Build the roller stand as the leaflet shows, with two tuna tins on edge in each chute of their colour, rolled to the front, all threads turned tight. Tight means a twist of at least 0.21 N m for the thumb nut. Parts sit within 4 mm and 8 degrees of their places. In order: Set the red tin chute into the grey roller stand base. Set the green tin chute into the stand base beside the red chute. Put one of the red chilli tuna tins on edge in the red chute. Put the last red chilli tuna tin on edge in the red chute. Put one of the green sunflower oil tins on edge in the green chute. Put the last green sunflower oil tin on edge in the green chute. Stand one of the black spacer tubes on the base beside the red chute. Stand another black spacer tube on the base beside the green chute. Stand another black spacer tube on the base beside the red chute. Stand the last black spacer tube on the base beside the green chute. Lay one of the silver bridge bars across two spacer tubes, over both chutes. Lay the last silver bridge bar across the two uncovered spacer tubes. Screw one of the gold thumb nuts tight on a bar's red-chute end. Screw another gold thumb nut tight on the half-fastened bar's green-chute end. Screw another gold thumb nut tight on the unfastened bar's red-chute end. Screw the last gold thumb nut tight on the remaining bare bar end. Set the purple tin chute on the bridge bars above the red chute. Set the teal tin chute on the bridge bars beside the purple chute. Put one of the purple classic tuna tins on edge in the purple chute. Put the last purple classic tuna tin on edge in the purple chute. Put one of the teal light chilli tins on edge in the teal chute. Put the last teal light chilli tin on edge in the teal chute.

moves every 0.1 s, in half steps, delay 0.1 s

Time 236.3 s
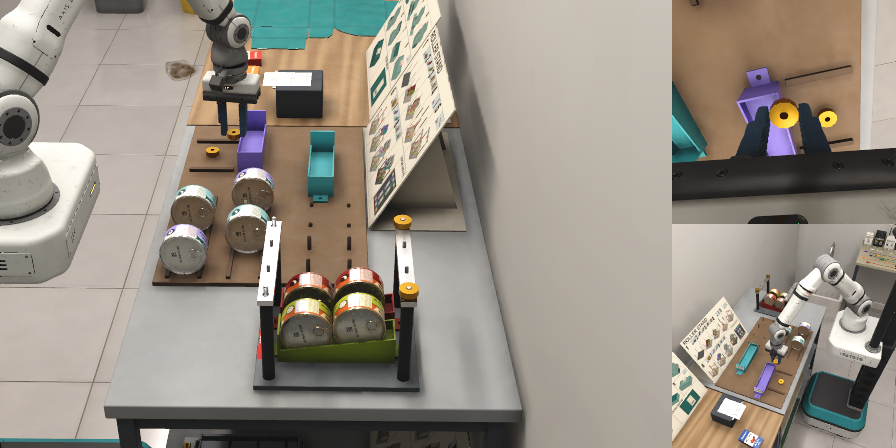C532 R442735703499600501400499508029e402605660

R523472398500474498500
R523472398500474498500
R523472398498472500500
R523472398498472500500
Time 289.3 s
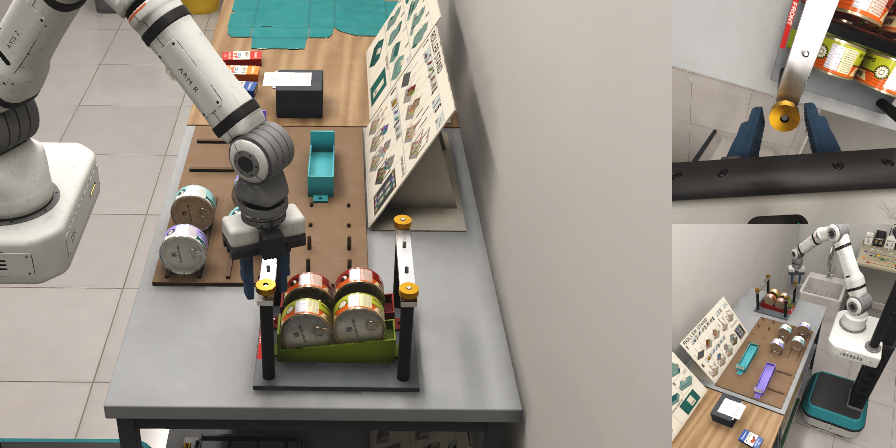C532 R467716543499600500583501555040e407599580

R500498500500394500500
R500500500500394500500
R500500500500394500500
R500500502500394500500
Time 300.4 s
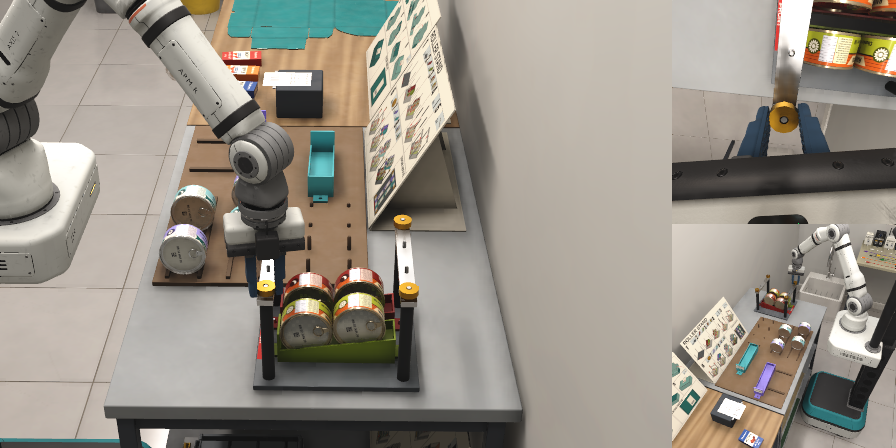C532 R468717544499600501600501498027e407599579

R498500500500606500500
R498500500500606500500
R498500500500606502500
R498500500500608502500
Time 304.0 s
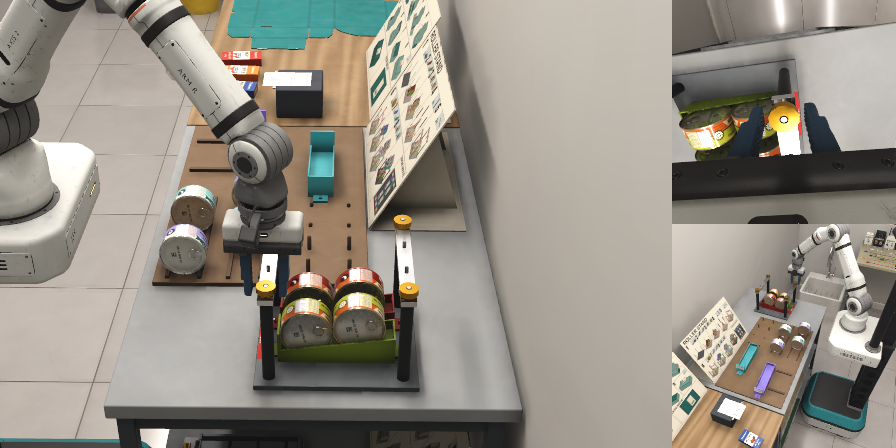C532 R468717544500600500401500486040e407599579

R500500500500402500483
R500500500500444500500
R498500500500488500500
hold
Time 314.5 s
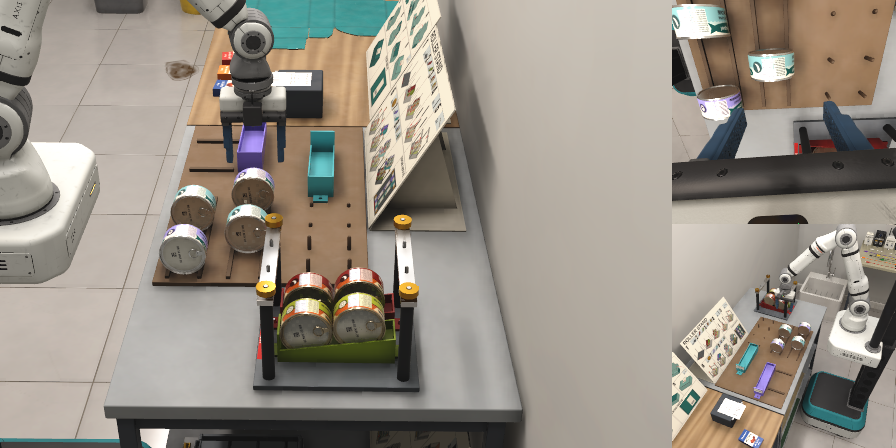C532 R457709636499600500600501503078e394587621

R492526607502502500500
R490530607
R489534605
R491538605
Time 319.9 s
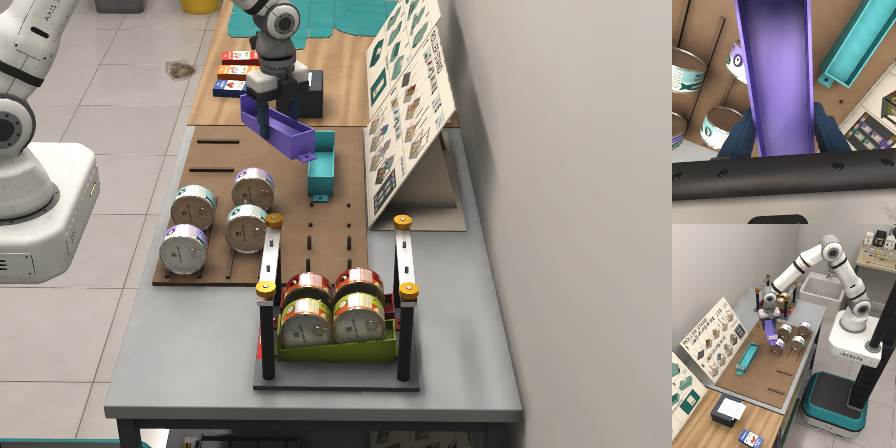C532 R468714665500600501579500561053e405595634

R531468398498472500500
R531470396500472500500
R531470398500470500500
R531474398498470500500
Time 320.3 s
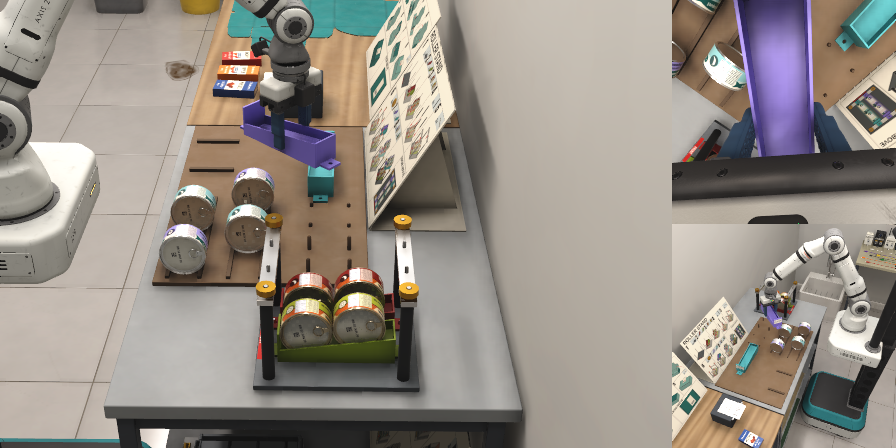C532 R475707642499600501564499577053e404592623

R533476395498470500500
R533476395500468500500
R531478396500468500500
R533482395498470498500
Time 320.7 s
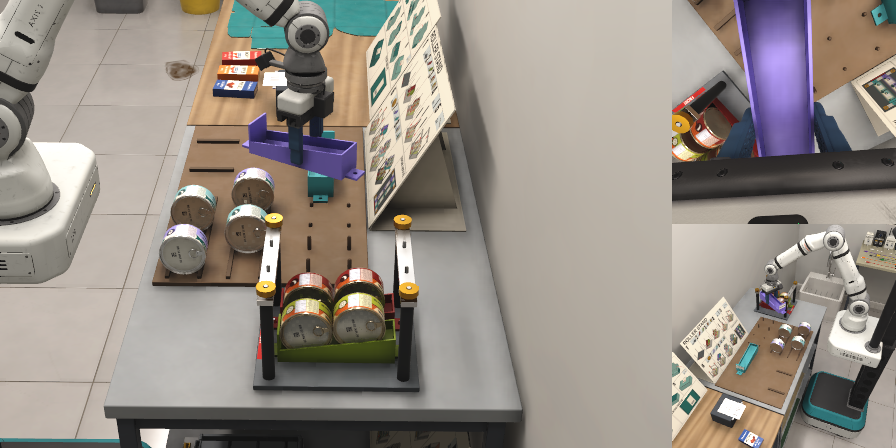C532 R482702620499600501544499590053e406592614

R533484395498470498500
R531484396498470500500
R531482396500470500500
R531482396500470500500
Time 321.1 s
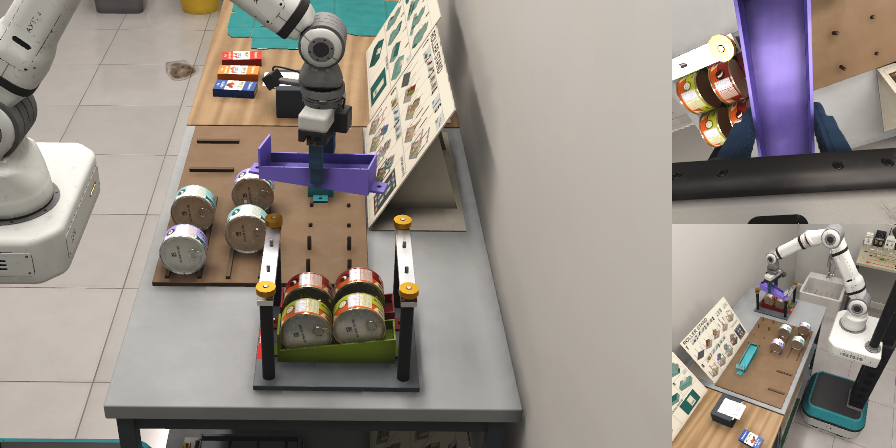C532 R489698597499600501523499597053e410595605

R531484400498470500500
R530488408498472498500
R521500432500480498500
R511514459500488500500
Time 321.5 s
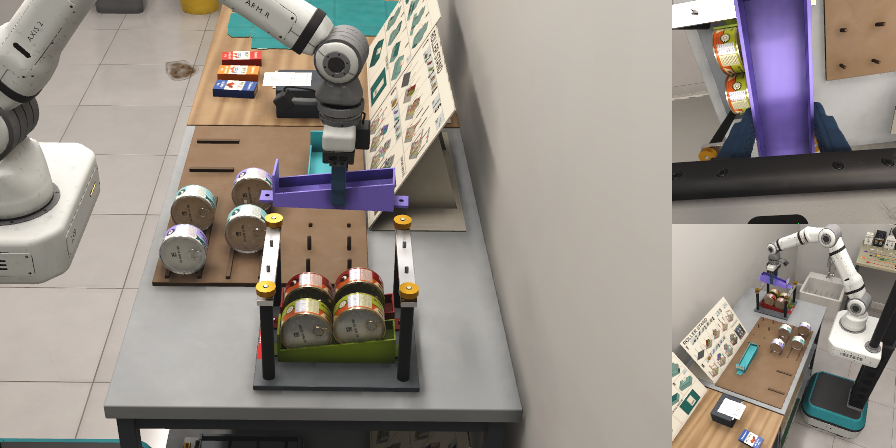C532 R496697578500600501503499600053e414599596

R505522482
R502522494
R498516500
R498508502
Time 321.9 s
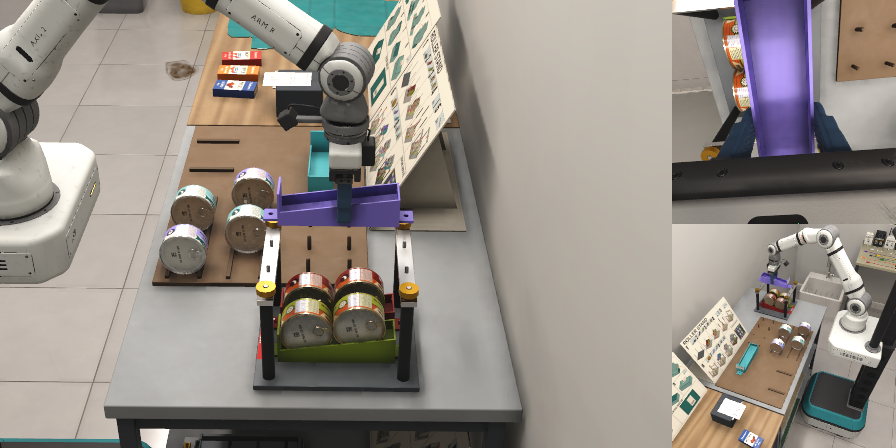C532 R496701575499600501501499600053e416601595

R500504502
hold
hold
hold
R498520500
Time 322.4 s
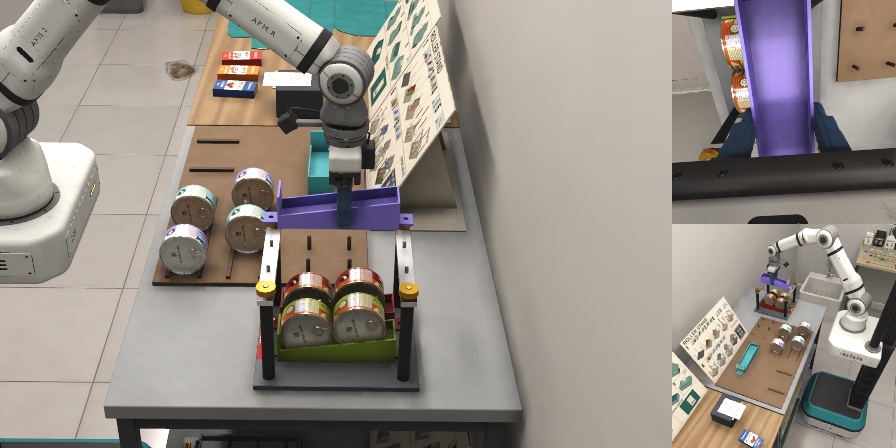C532 R496702575499600501501499600053e417601595

R498540500
R500544500
R500536500
R500524500
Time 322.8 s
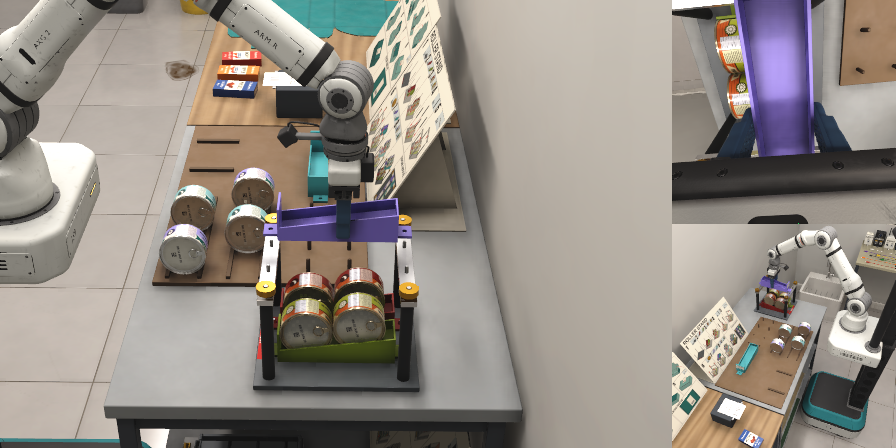C532 R496709575499600501501499600053e420604594

R498518500
R500516500
R500514500
R500508500
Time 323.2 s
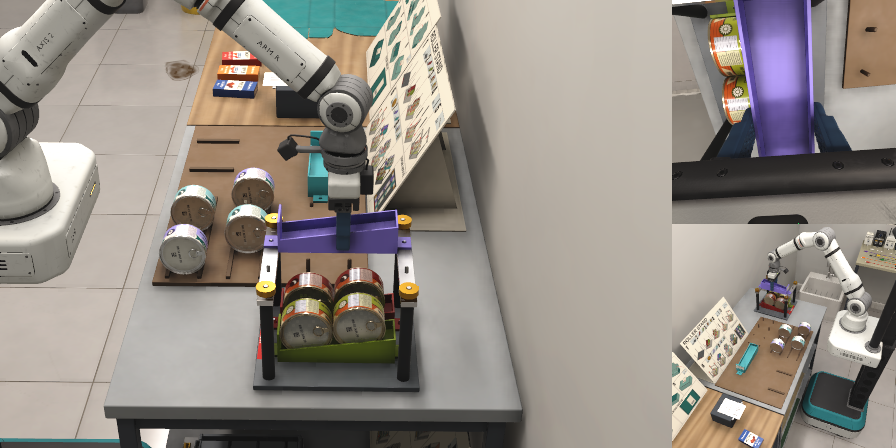C532 R496714576499600501501499600053e421606594

hold
hold
R498502500500498500510
R498502500500498500505
R498502500500500500500
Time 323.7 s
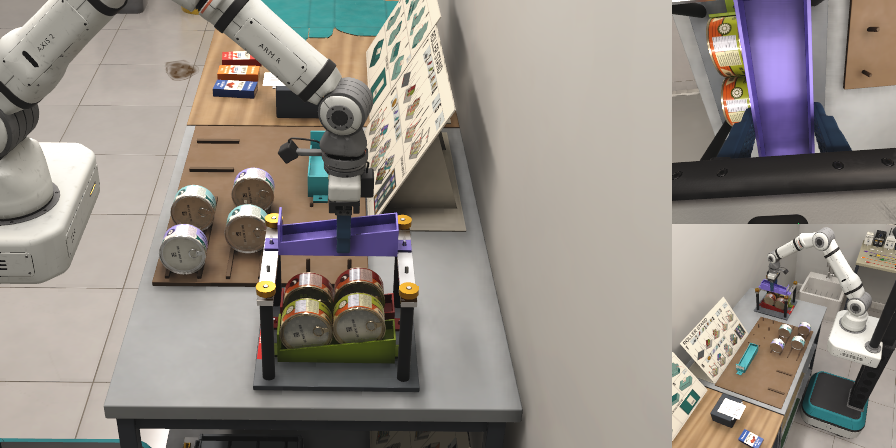C532 R496714575499600500501500600055e421606594

R500500500
hold
hold
hold
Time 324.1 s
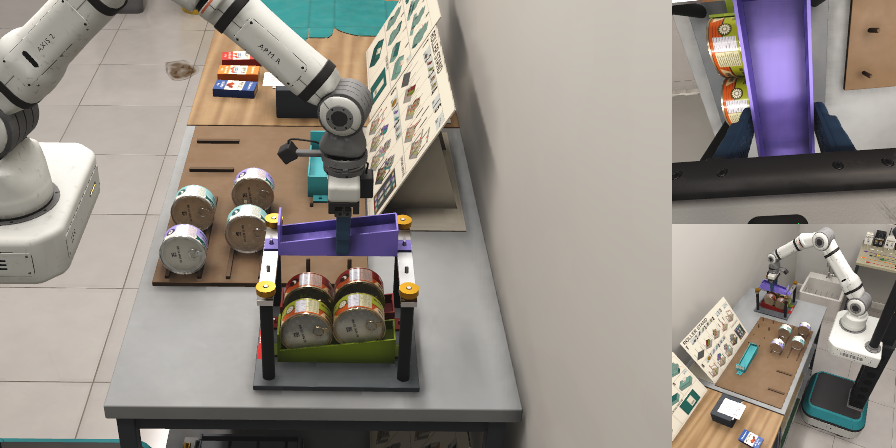C532 R496715576499600500501500600058e421606594

hold
R500476500
R500452502
R497448516500506500500
R496460534500514500500
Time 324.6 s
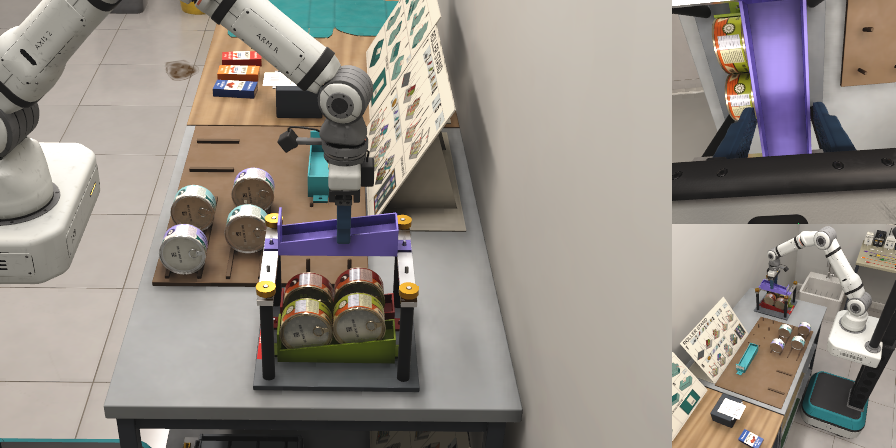C532 R496707577499600500503500600058e418603595

R496474560500522500500
R496486581500530500520
R494490591500534500500
R493492595500536500500
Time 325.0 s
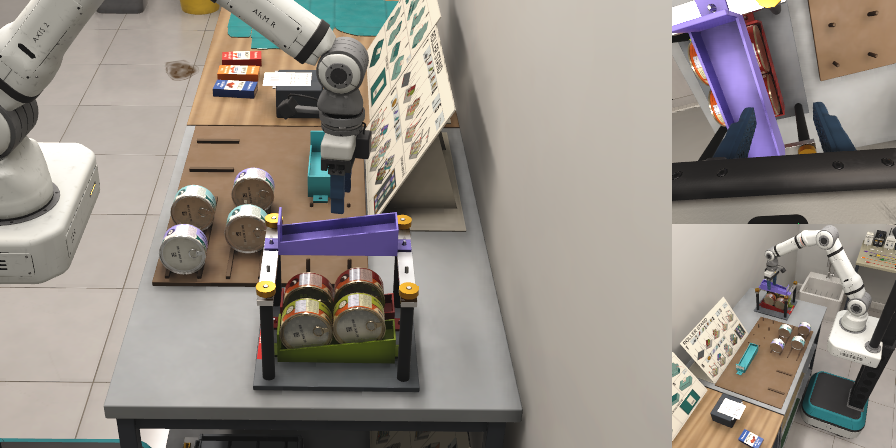C532 R495703593500600500523500597066e415599603

R493492595500536500500
R493494595500536500500
R493498593502536500500
R495502593502536500500
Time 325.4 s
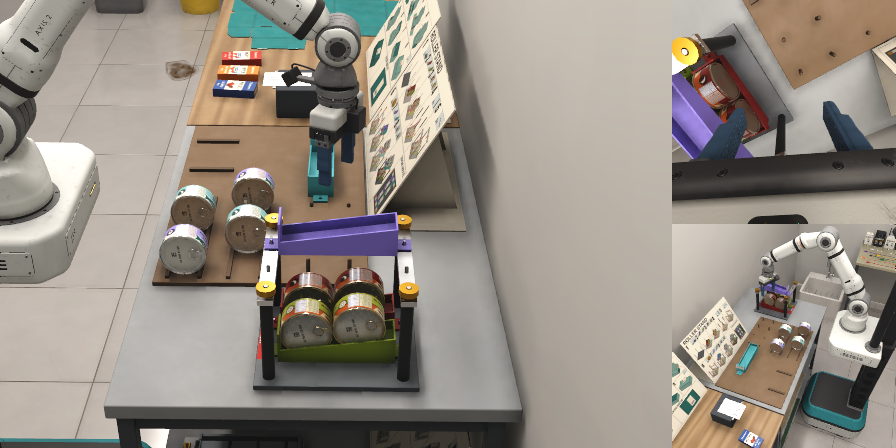C532 R493702613500600500549500587078e413597612

R493508593500538500500
R493514595500538500500
R493522595502536500500
R493528593502536500500
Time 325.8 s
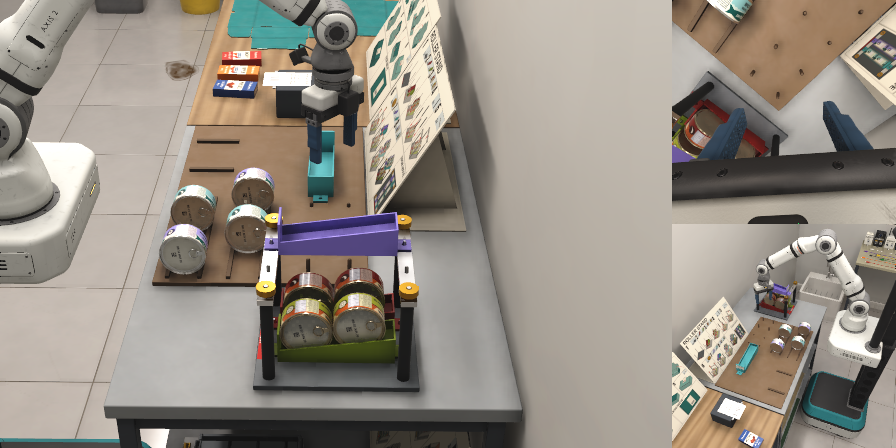C532 R492705634500600500571501570078e414598621

R493536593500536500500
R493540595500536500500
R493546593502536500500
R494550591502534500500
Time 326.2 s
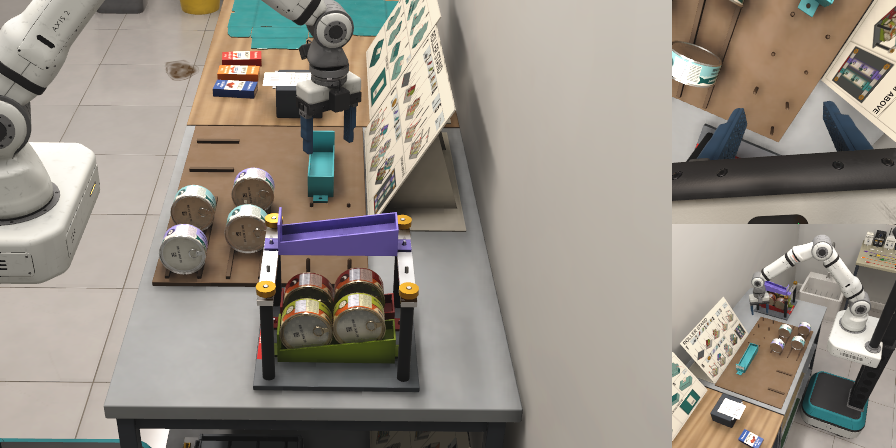C532 R490714654499600500587501549078e418603631

R494556587500534500500
R492560587500534500500
R492558587502534500500
R492558587502534498500
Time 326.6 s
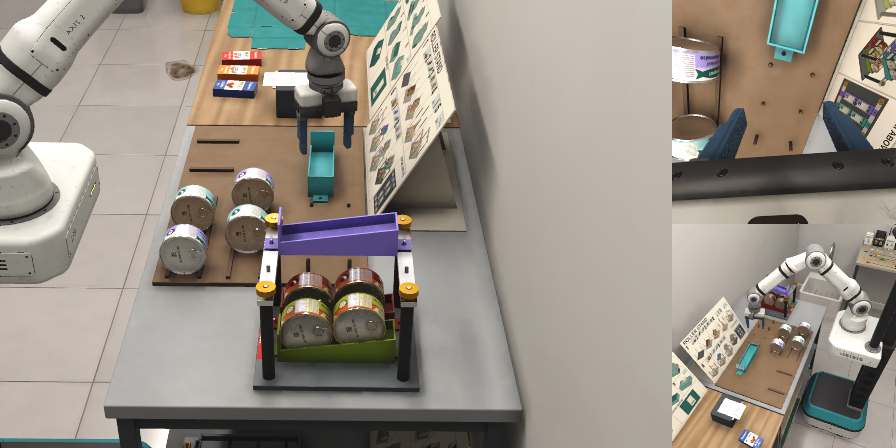C532 R488726673499600500597501525078e422611642

R494556585500532498500
R494554579500530500500
R494542563502524500500
R497530542502516500500
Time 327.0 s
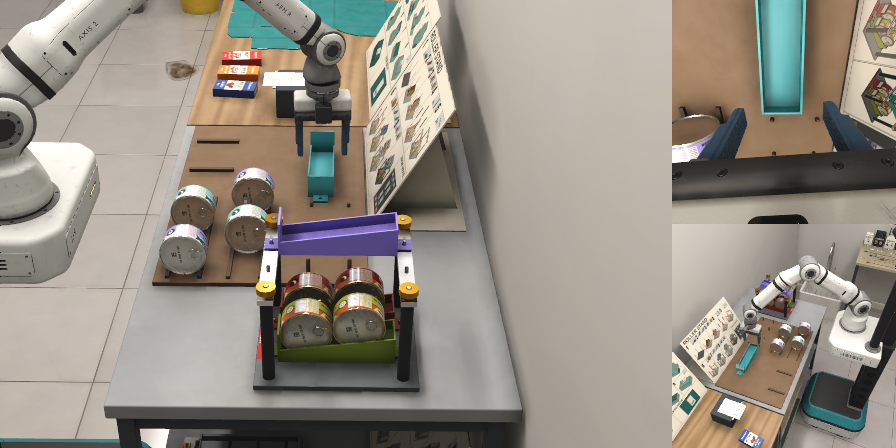C532 R487738690499600500600501503078e425621653

R497514520500508500500
hold
hold
hold
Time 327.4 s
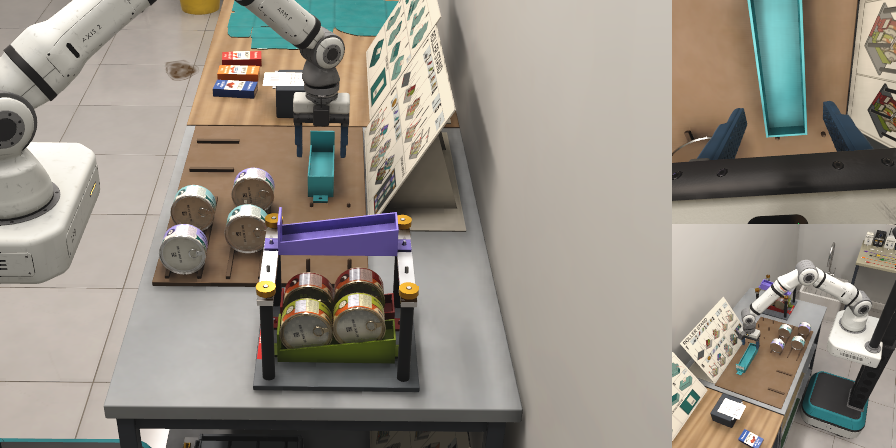C532 R487740692499600500600501499078e426623655

R501512518
R500526534
R499540544
R499546544502500498500
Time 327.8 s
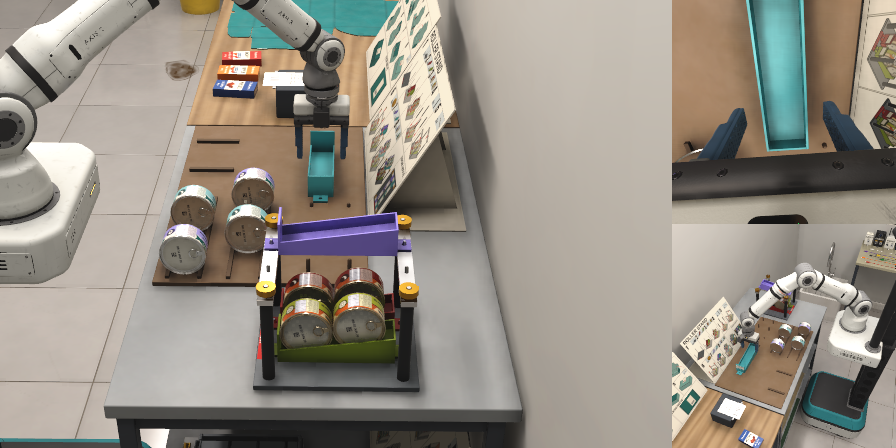C532 R487745698499600499600501499078e427628659

R498546528
R499542510
R500530500
R500516500
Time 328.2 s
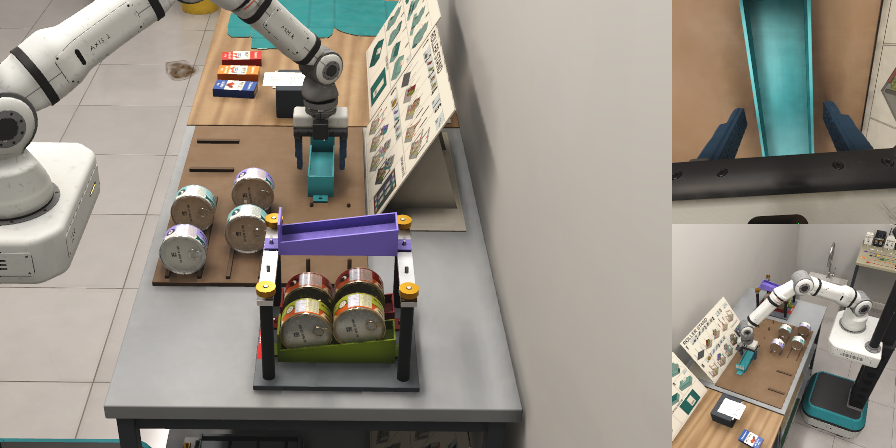C532 R487754702500600500600500499078e429635662

R500506500
R500502500
hold
R498500500500500500471
hold
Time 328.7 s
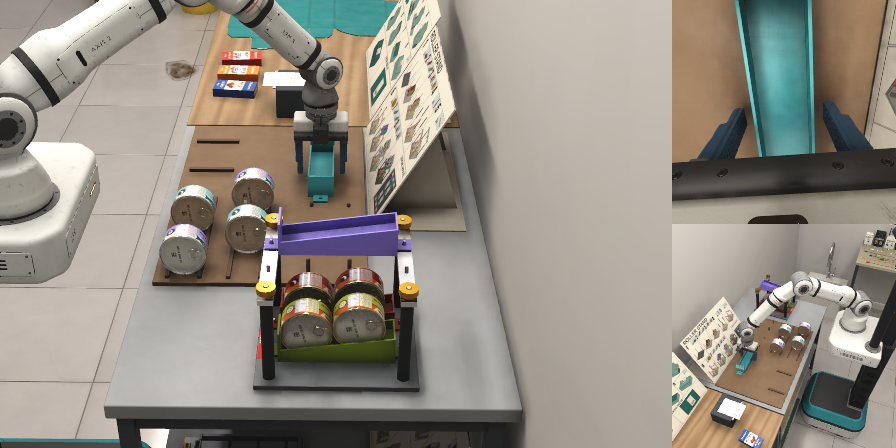C532 R487755702500600500600500499078e429635662

R500498500
hold
hold
hold
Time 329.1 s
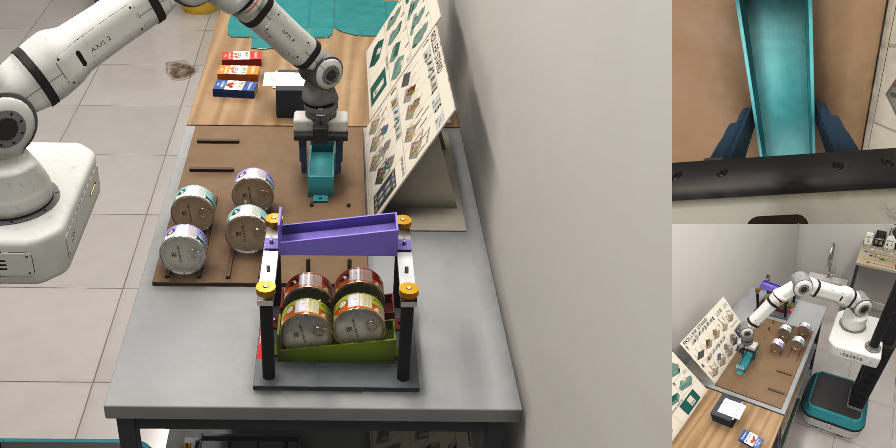C532 R487754702500600500600500499053e429635662

hold
hold
R500500500500500500495
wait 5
R500474498
R499444492500498500500
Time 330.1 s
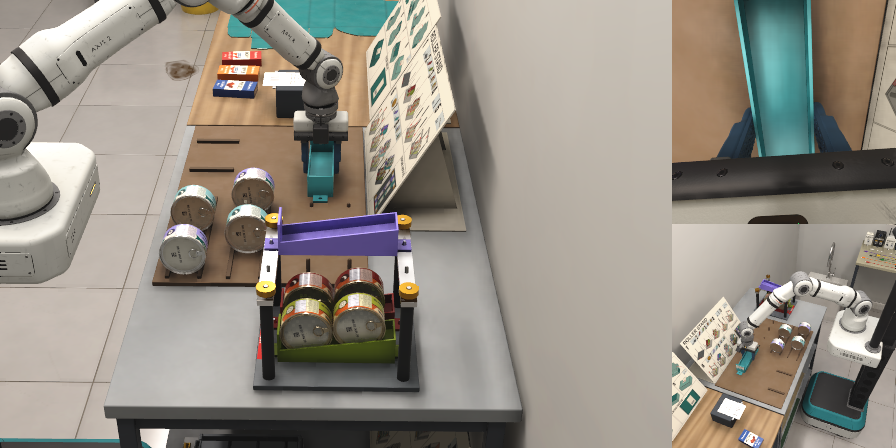C532 R487753702500600500600500499053e429634662

R500422472500492500500
R502416448500484500500
R505422425500478502500
R506432413500474502500
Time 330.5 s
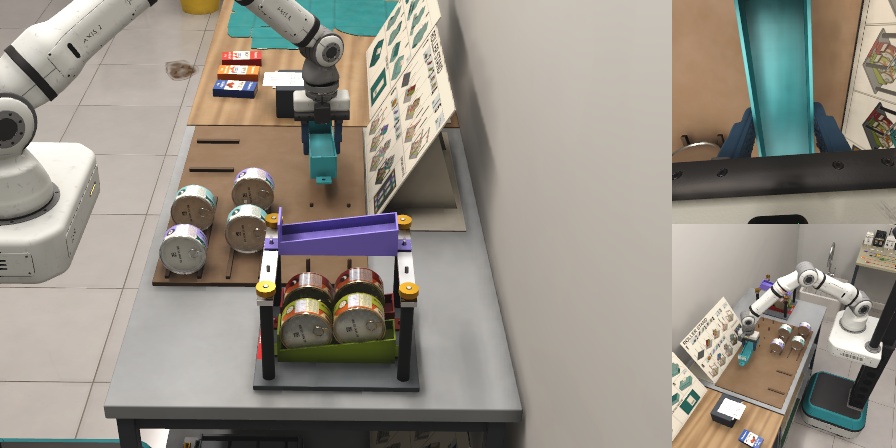C532 R487736692500600501599500510053e425621653

R505438407498470500500
R505440405498470500500
R505440407500472500500
R505440407500472500500
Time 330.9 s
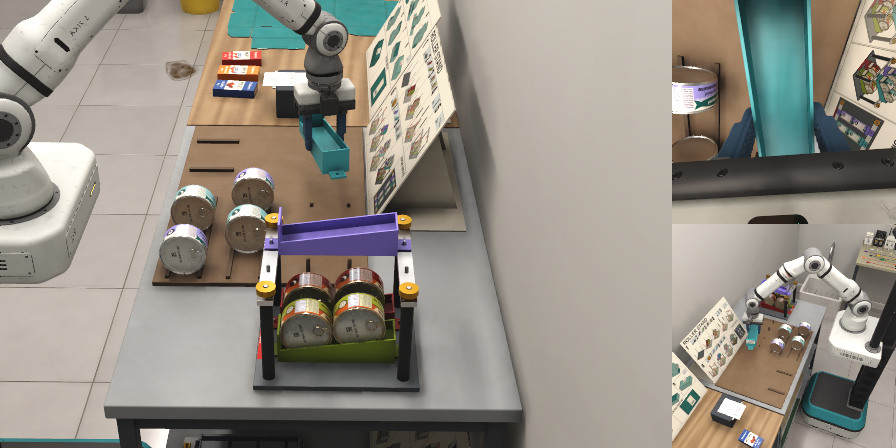C532 R489723671500600501595500532053e421609640

R505440405498470500500
R505440405498470500500
R505444405500470500500
R505448401500470500500
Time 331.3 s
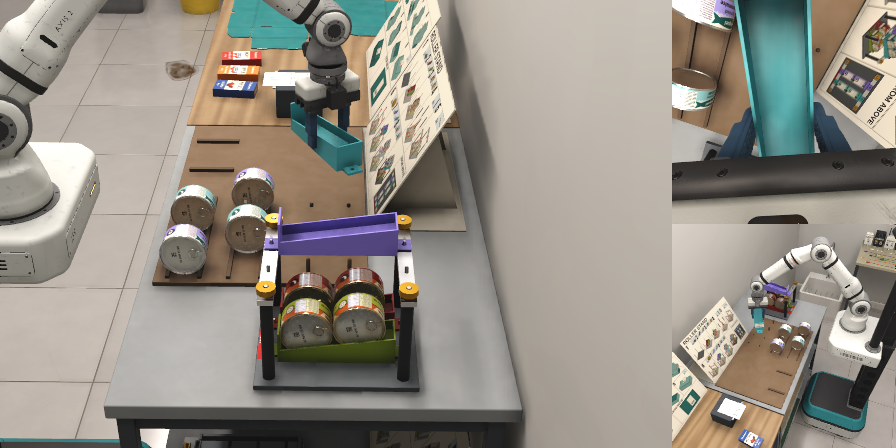C532 R490710651500600501585500552053e416601629

R507452399498470500500
R507458397498468500500
R505464395498466500500
R504468393500466500500
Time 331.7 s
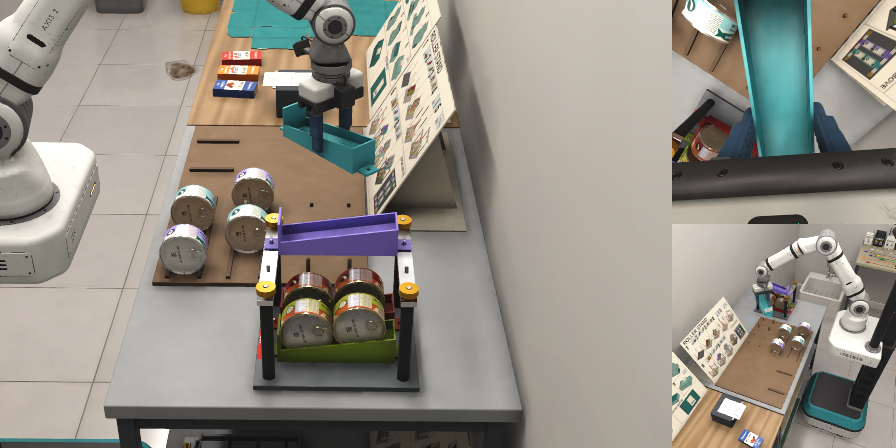C532 R491701629500600501570500571053e412597618

R506472391500468500500
R506478391498468500500
R506484391498466500500
R506488391500464500500
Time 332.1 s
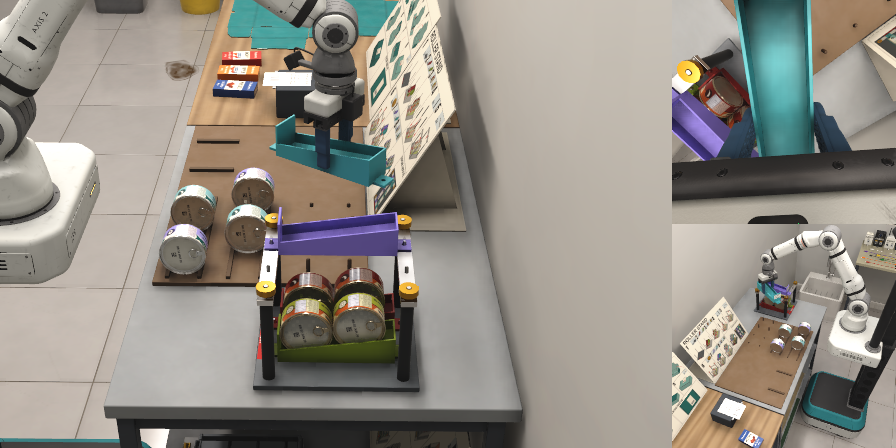C532 R493696605500600501550500586053e411596608

R506494389500464500500
R506496389498466500500
R506498389498466500500
R506498389498466500500
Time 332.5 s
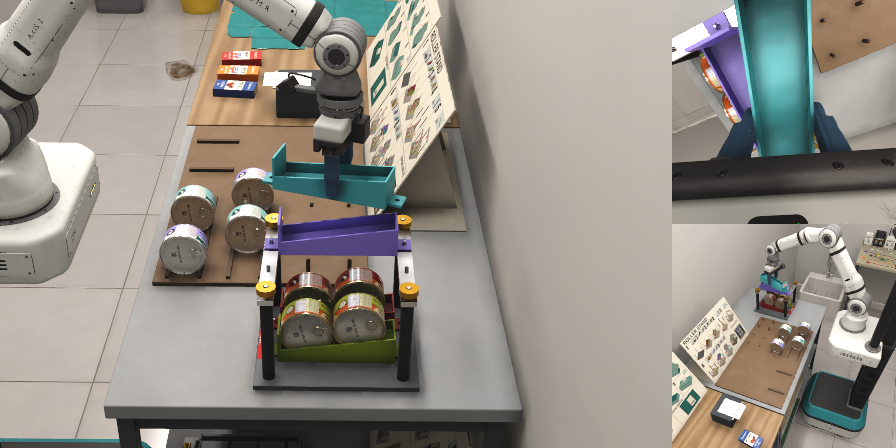C532 R495695581499600501526500597053e413598598

R504498393500466500500
R505498401500470500500
R503508428500478500500
R503520456498486500500
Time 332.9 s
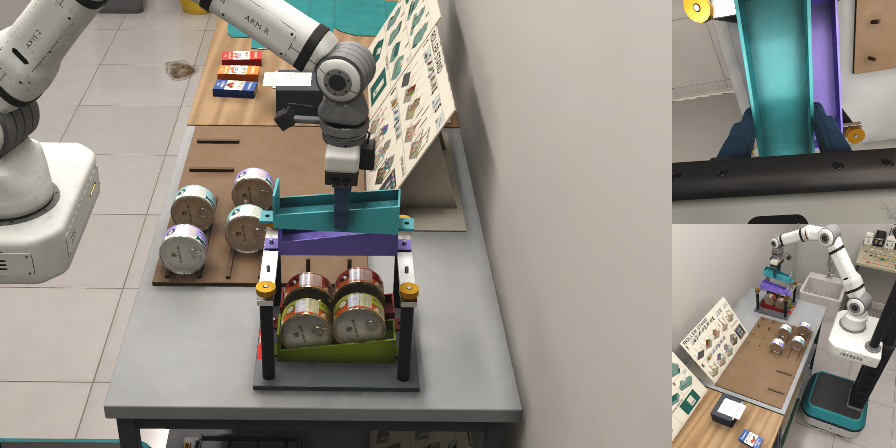C532 R496696560499600501504499600053e416602589

R501526482
R500524496
R500516500
R500508500
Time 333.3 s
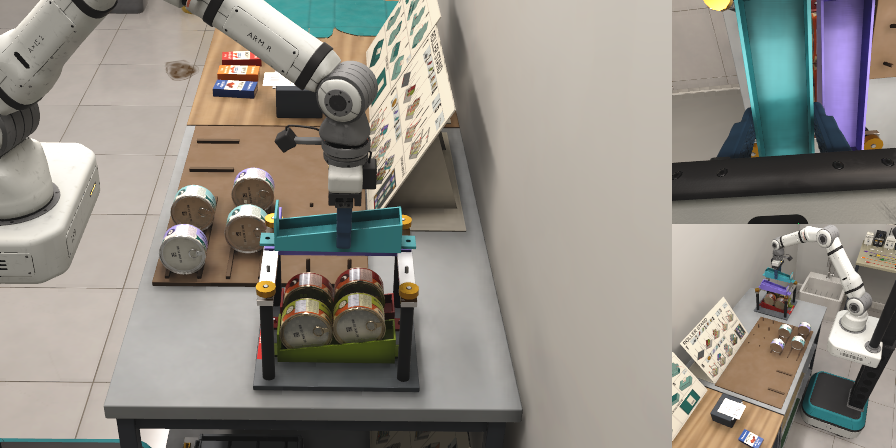C532 R496701558499600500502500600053e418604587

hold
R498500502
hold
hold
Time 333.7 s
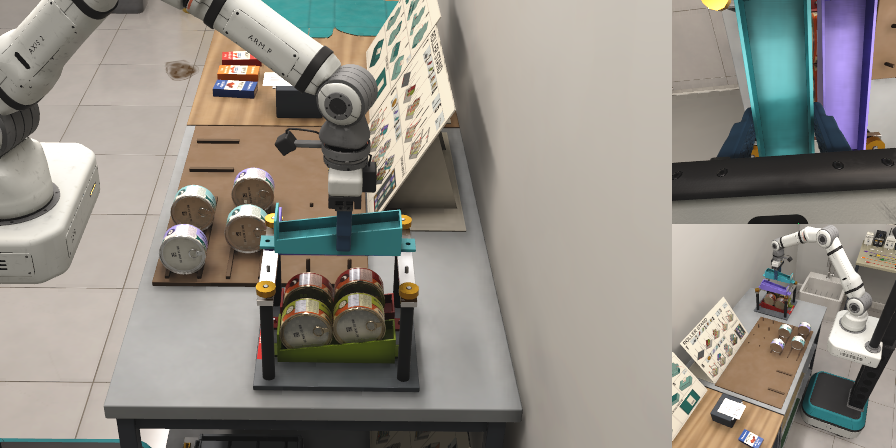C532 R496701558499600500502500600053e418604587

R500520500500498498500
R500542502
R498546502
R500534502
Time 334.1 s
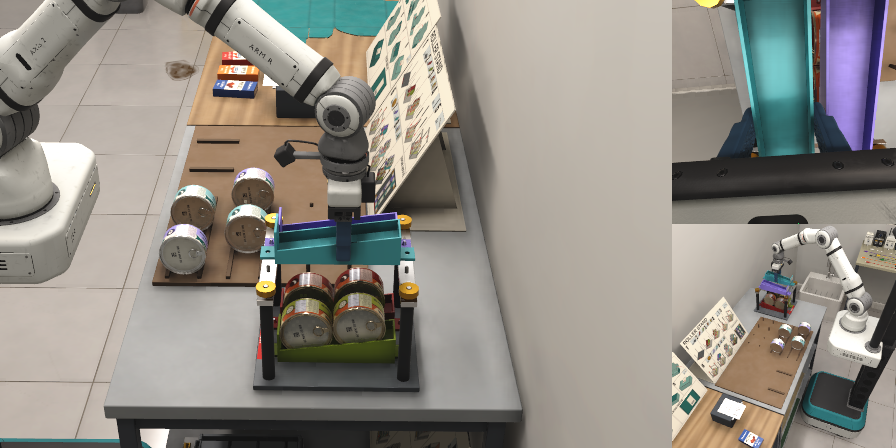C532 R496708558500600500501500600053e420606586

R498524500
R498518500502498500500
R500516500
R500514500
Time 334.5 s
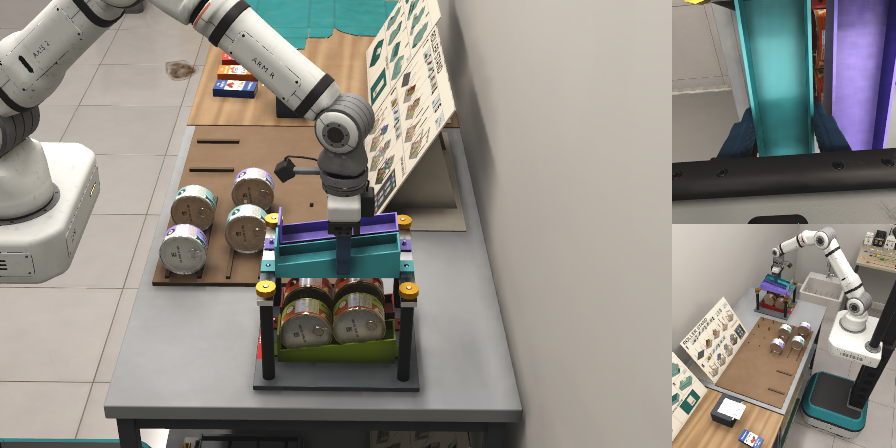C532 R496713558500600501500499600053e421608585

R500508500
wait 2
R498502500500500500510
R498502500500500500505
hold
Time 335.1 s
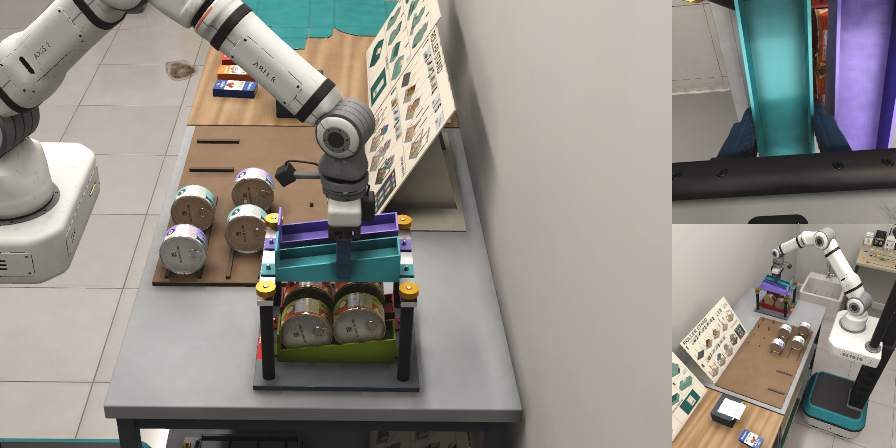C532 R496714558500600501500499600053e422609585

R500502500
hold
hold
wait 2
R500474500
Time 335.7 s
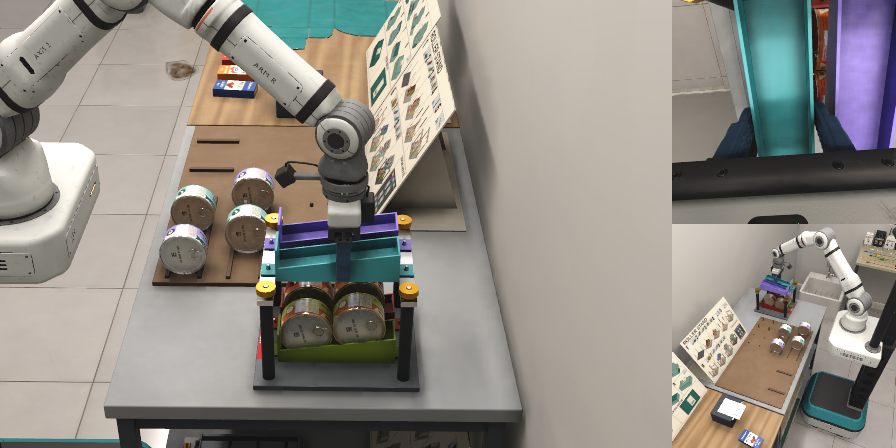C532 R496715558500600501500499600058e422609585

R500448500
R496422502
R489412509
R468432528
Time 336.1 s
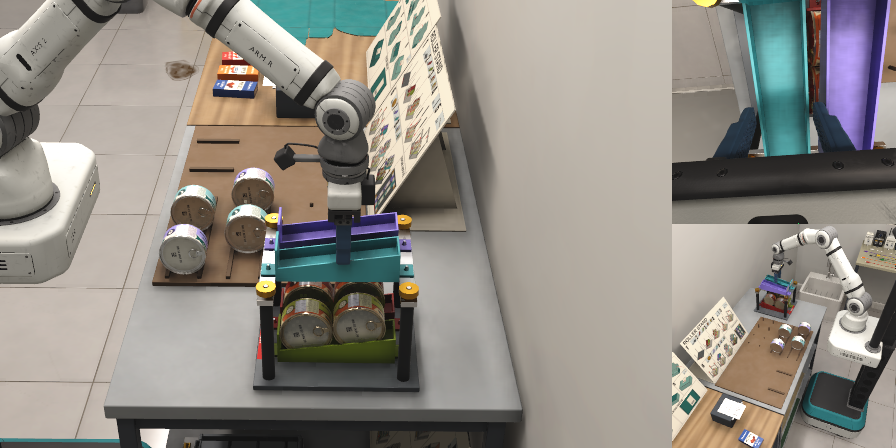C532 R496702559500600501500499600058e416603588

R443462548
R428488561
R422502566
R423512568
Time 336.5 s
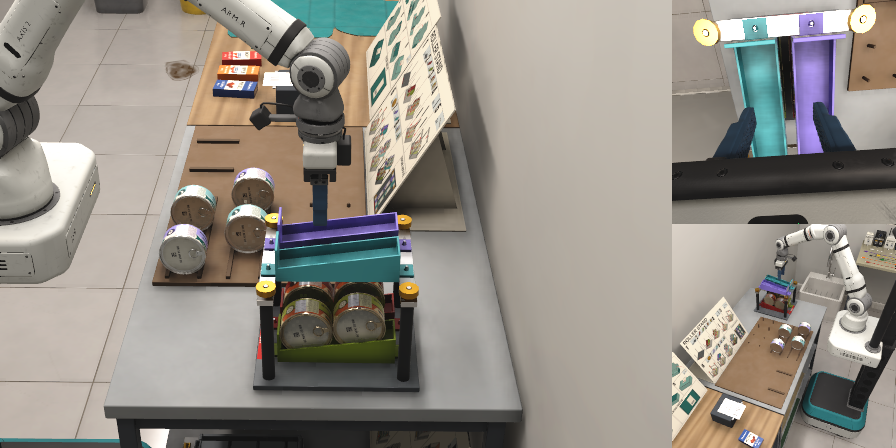C532 R483695569500600501500499600058e404592595

R422516566
R422520566
R422522566
R424528565
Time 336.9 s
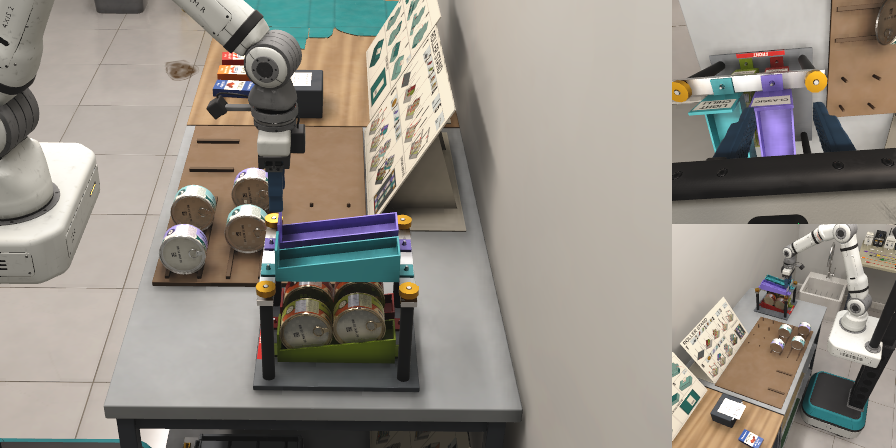C532 R466699583500600500500500600058e392586602

R426532563
R428538561
R428542561
R428546561500502500500
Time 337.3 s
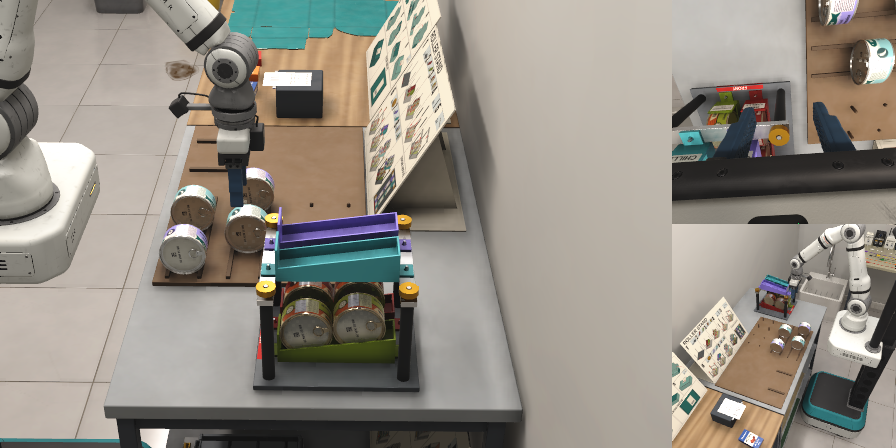C532 R450707597500600500500500600058e385583607

R430546559
R432548559
R434550559
R438556553
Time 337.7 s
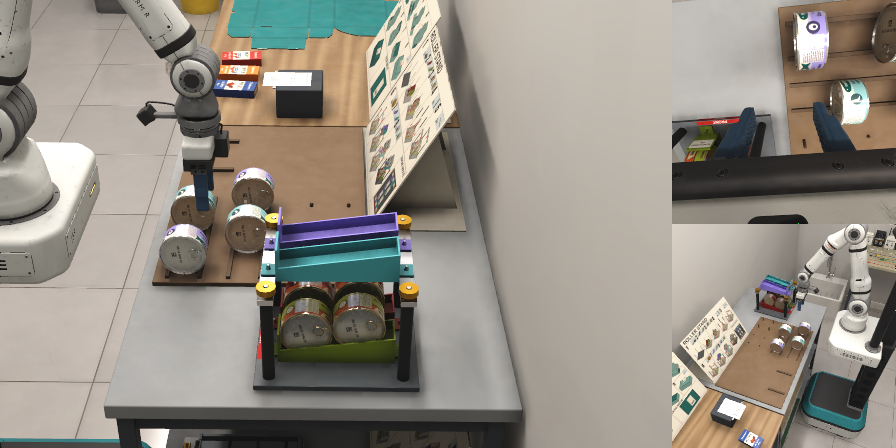C532 R434718610500600500501500600058e383582611

R455550539
R479528520
hold
hold
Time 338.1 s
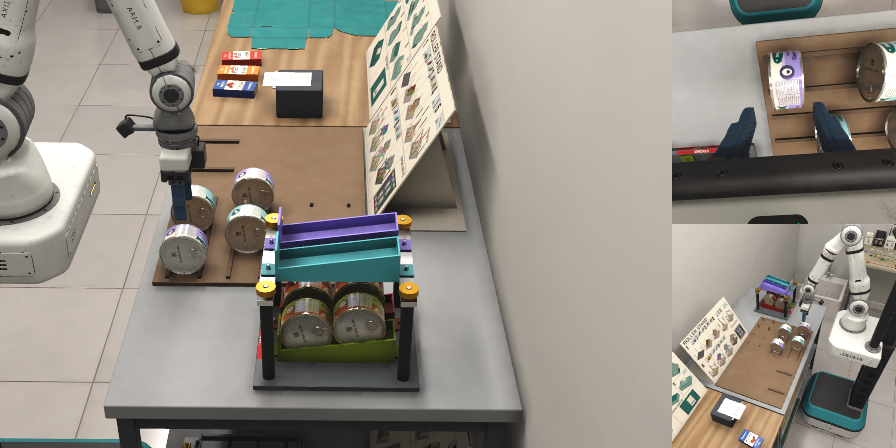C532 R427726617500600500501500600058e387583613

hold
hold
hold
R500518502500500502500
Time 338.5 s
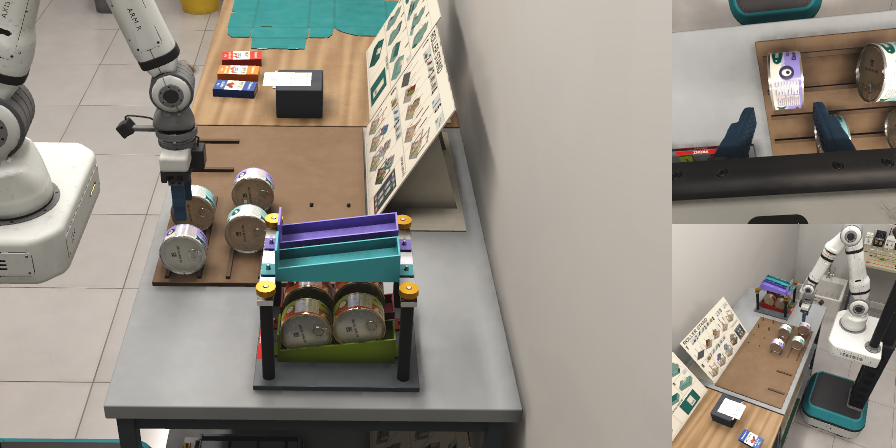C532 R427726616500600500501500600058e387583613

R500522502
hold
hold
hold
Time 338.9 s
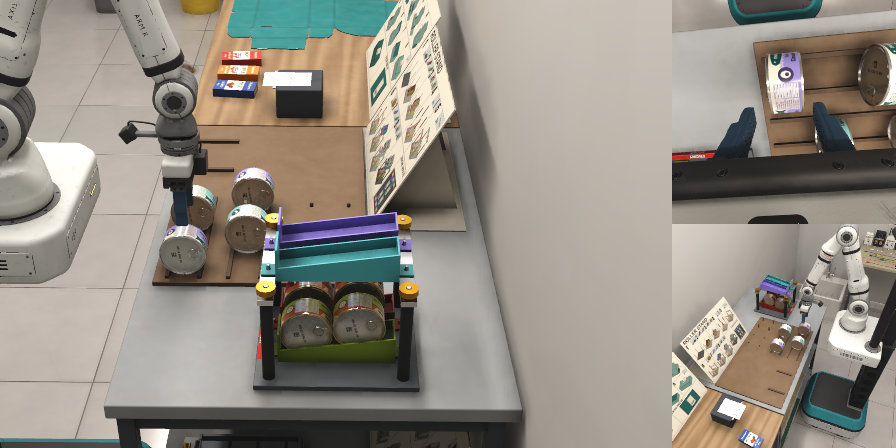C532 R427729617499600500501500600058e391585614

hold
hold
R500500500
hold
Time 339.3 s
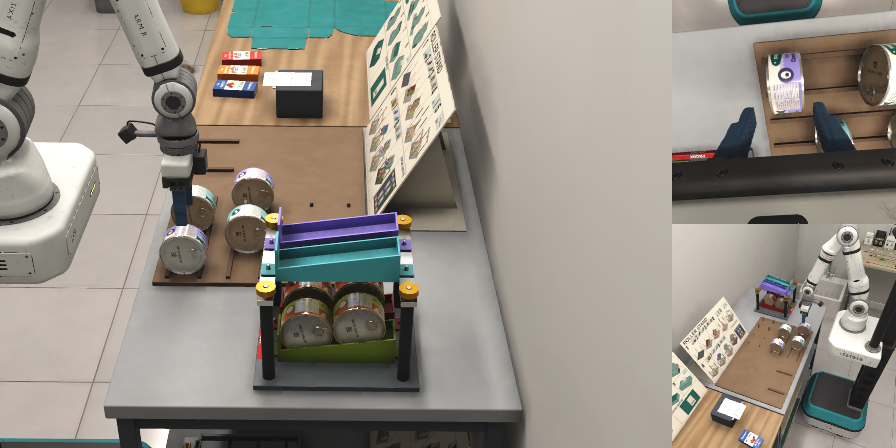C532 R427729617499600500501500600058e391585614

hold
R502500500500500500508
hold
hold
hold
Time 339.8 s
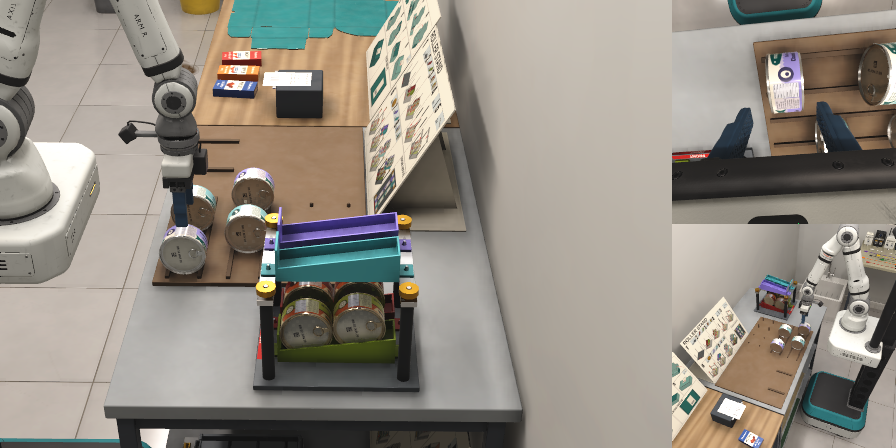C532 R427729617499600500501500600066e391585614

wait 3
R498478500
R498460500500500500491
R496458500
R496476502
